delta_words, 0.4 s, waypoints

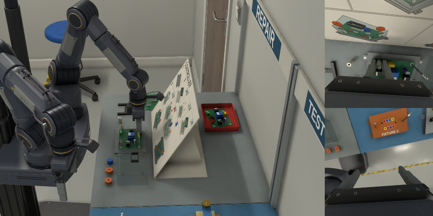R -270 937 1019, 0 100 0, -7 0 -100, 110. L -92 1121 1540, 0 100 0, 4 0 -100, 19. Base. Camera 2002, 0 55 83, 100 0 0

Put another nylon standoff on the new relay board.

R right 0 tipaway 0 L up 7 ccw 1 open 2 B500500500
